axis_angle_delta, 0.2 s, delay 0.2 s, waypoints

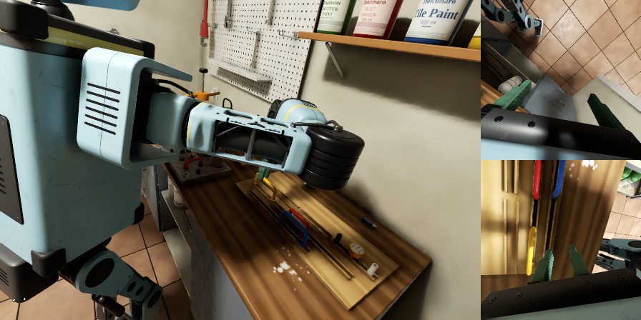R 318 -419 139, -25 5 -97, -95 16 25, 31. L 253 447 197, 0 -1 -100, 0 100 -1, 110. Base. Camera -287 -562 538, 81 31 -50, 42 -90 12

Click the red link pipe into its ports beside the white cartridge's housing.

right position: -2.6 -11.1 -2.0; rotation: 0.07 0.20 -0.98 17.7
left position: 0.1 0.0 0.0; rotation: 0.98 0.00 -0.22 0.6
base: 0.0 0.0 0.0
